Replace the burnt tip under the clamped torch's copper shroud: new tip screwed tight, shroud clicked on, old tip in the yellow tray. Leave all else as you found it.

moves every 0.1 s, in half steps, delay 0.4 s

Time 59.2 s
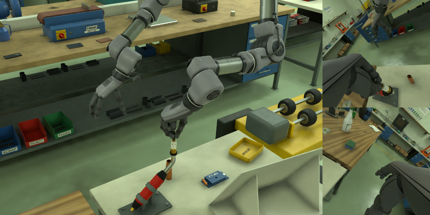C529 R450673557500600500412500453096t515488623i526605624m505606625r484606622l460602603e496577632 L511661500501600500599499488000t514461624i521445626m505449623r488459559l473462554e595608548

L499500498497390499500
L499500498499390498500r500499499l500499499
L499500498499388498500
L499500498498388496500
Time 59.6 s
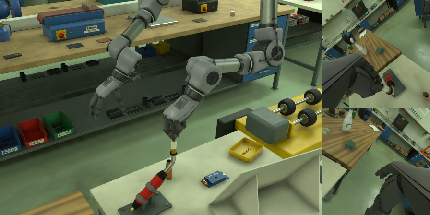C529 R450673557500600500412500453096t515488623i526605624m505606625r484606622l460602603e496577632 L511661501500600501581499558000t514461624i521445626m505449624r488458557l473461552e596615561

L499500498498386496500
L499500498498388496500
L499498498500388496500
L501498497500390496500
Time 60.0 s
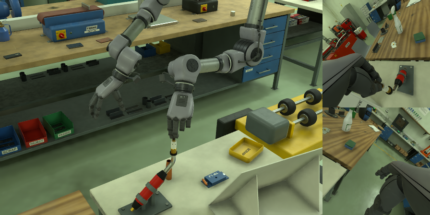C529 R449673557500600500412500453096t515488623i526605624m505606625r484606622l460602603e496577632 L511661501498600501501499600000t514461625i521445626m505449624r488457556l472460551e576618576

L502496499501386497500
L502496499501386497500t505482493i499514494m500502499l500499500
L502494499503390496500
L503492501503406496500
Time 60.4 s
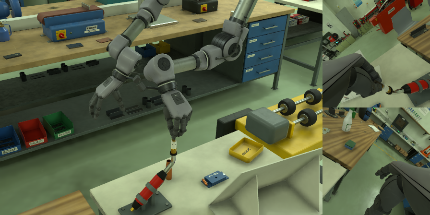C529 R450673557500600500412500453096t515488623i526605624m505606625r484606622l460602603e496577632 L511661501498600500434499575000t514461625i521445626m505449624r488457556l472460551e561612573

L503494501503450496500
L501496502502484499500
Lt503486495m500501500
Lt503489496i499514494m500500501
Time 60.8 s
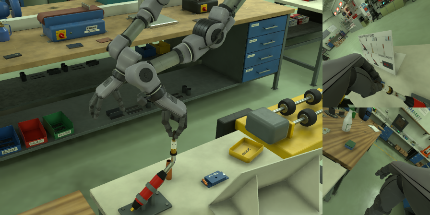C529 R449673557500600500412500453096t515488623i526605624m505606625r484606622l460602603e496577632 L511660500500600499400500494000t515461624i521444626m505449624r488457556l472460551e539591556

hold
L500496500i499513495
L500494500500502500500
L500496500500510500500
